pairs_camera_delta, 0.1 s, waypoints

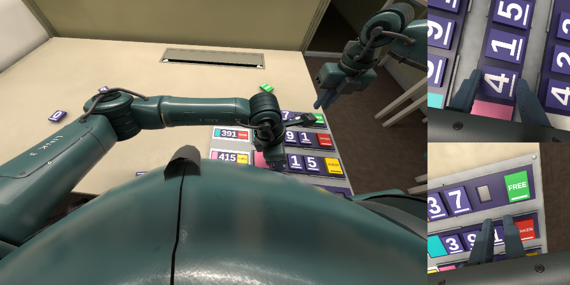R 337 -118 476, 0 53 85, 99 10 -6, 14. L 197 48 459, 46 53 71, -12 83 -54, 48. Base. Head -8 58. Camera 449, 0 -53 -85

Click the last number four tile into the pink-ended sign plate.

R: position x=+0 y=+0 z=+0 rotation rx=-0.1 ry=+0.1 rz=+0.0 | L: position x=+0 y=-1 z=-2 rotation rx=+0.5 ry=+0.0 rz=+0.0 grip=-9 | base forward=+0 left=+0 turn_left=+0.0 | head pan=+0.3 tilt=+0.0
